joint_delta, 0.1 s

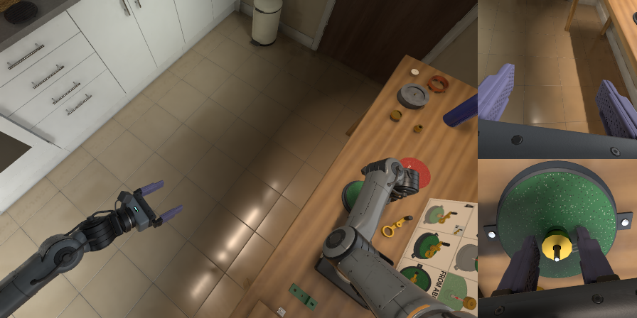R joints 21 -1 51 70 66 -71 16, 343 -527 55, 0 -1 -100, 77 -64 0, 44. L joints -1 66 -43 113 -13 5 -138, 395 192 219, 47 -73 -50, -83 -56 4, 94. Torso joints 582. Camera 216 -7 930, 37 -5 -93, -12 -99 0

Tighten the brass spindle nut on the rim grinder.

R447515439521422439355500 L500499500500500500500500
